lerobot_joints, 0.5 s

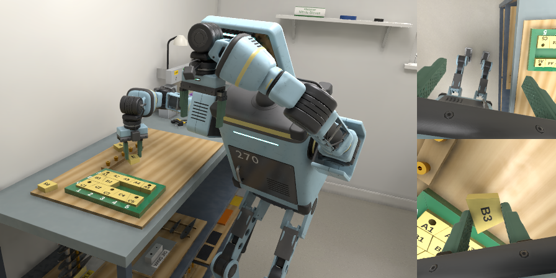R joints -46 73 83 133 -88 99 -41, 290 -471 928, -1 0 -100, -92 39 1, 42. L joints 150 1 -73 69 -65 115 -102, 431 -35 1225, 1 0 -100, 0 -100 0, 110. Torso joints 380. Base. Camera 1132 492 1513, -76 -54 -37, -60 80 6
{"right_j1.pos": -45.7, "right_j2.pos": 73.3, "right_j3.pos": 83.1, "right_j4.pos": 132.6, "right_j5.pos": -87.8, "right_j6.pos": 98.9, "right_j7.pos": -40.9, "right_grip.pos": 39, "left_j1.pos": 150.4, "left_j2.pos": 0.6, "left_j3.pos": -73.2, "left_j4.pos": 68.7, "left_j5.pos": -64.7, "left_j6.pos": 115.1, "left_j7.pos": -101.7, "left_grip.pos": 100, "t1.pos": 379.8, "forward.pos": 0.0, "left.pos": 0.0, "turn_left.pos": 0.0}

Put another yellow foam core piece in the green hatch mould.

{"right_j1.pos": -45.1, "right_j2.pos": 99.4, "right_j3.pos": 76.7, "right_j4.pos": 121.0, "right_j5.pos": -86.7, "right_j6.pos": 90.8, "right_j7.pos": -56.4, "right_grip.pos": 38, "left_j1.pos": 150.4, "left_j2.pos": 0.6, "left_j3.pos": -73.2, "left_j4.pos": 68.7, "left_j5.pos": -64.6, "left_j6.pos": 115.1, "left_j7.pos": -101.6, "left_grip.pos": 100, "t1.pos": 379.8, "forward.pos": 0.0, "left.pos": 0.2, "turn_left.pos": 0.0}
